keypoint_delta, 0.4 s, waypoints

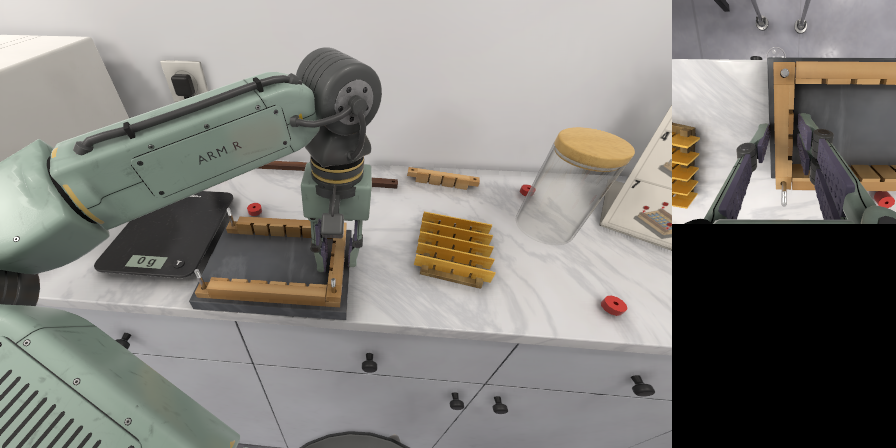R 2 363 323, 0 100 0, -100 1 8, 33. Base. Head 9 43. Camera 412, 0 68 73, 100 0 0

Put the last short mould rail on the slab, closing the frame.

R501480499498500502498500502 B500500500
